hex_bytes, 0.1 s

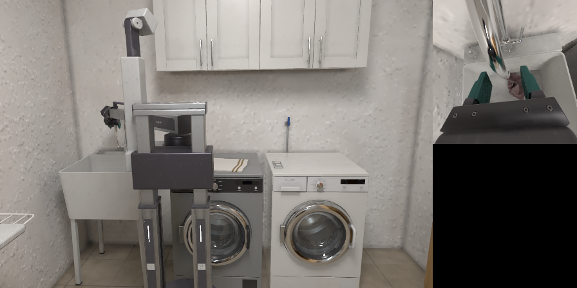R -749 344 2294, 1 64 77, 100 1 -2, 56. Base. Camera 1461, 0 21 98, 100 2 0

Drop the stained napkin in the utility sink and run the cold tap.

7AB88D75C8378467E7678800800800
